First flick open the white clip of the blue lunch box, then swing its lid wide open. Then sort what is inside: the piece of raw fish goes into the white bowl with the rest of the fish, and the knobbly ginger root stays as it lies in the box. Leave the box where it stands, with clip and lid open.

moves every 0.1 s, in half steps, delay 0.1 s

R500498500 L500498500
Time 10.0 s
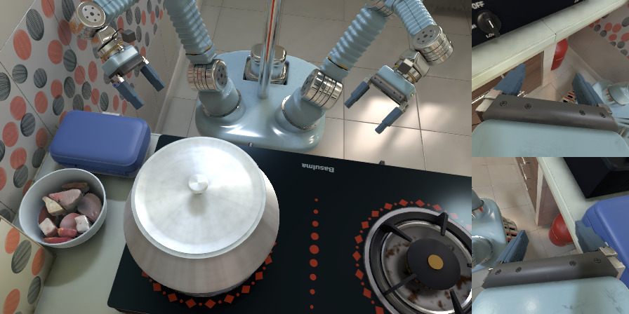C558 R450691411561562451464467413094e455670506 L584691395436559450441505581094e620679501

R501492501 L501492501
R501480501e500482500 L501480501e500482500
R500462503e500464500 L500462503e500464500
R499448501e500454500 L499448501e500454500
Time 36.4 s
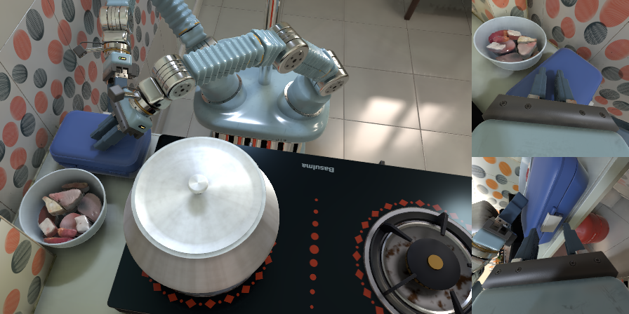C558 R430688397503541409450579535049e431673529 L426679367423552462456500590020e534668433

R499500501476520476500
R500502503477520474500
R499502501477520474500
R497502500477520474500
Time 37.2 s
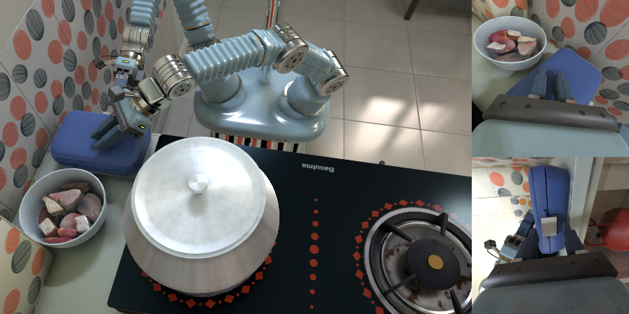C558 R429690398485512402490599513049e453660530 L426679367423552462456500590020e534668433

R495500479481506486500e503476457
R496500475487500494500
R497500473490496499500
R497500476493496499500
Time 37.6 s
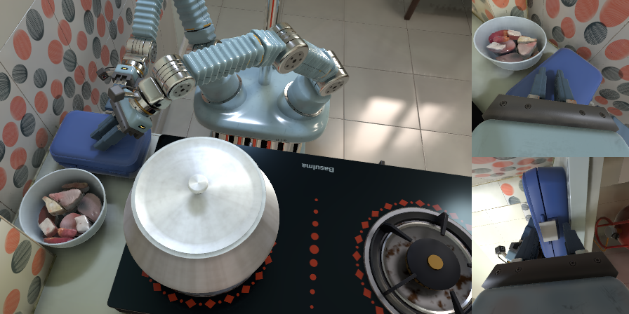C558 R428690393483501402499600501049e456655522 L426679367423552462456500590020e534668433

R499498483496496499500
R501498493497498500500
hold
hold
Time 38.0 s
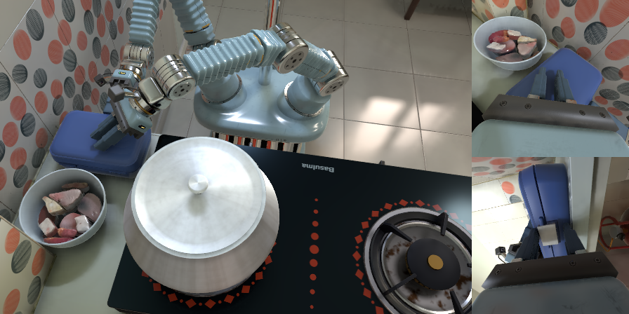C558 R427691391485498401500600498049e453654517 L426679367423552462456500590020e534668433

hold
hold
hold
R503498500
hold
R503498500
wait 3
R501498501500500500460
R501498501500500500460
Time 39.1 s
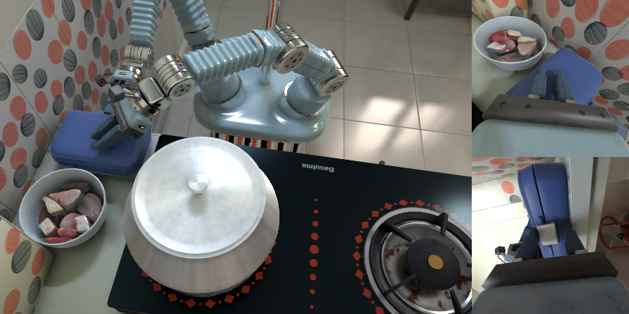C558 R427691391485498401500600498049e453654517 L426679367423552462456500590020e534668433

R501496499500500500460
R501504499503500500468
hold
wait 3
R501508499489500501500
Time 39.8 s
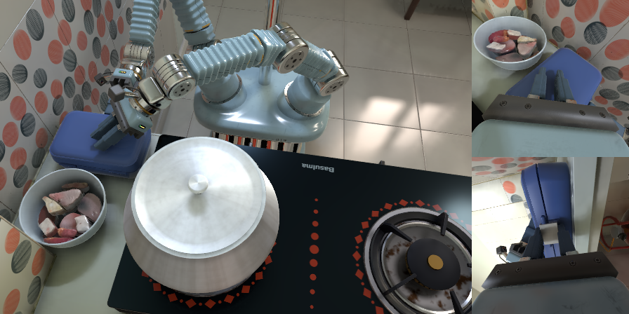C558 R427690391485497401500600497031e453654518 L426679367423552462456500590020e534668433

R503510500476500503500
R501510501472500504500
R500512497480500504500
R500512494494500500500
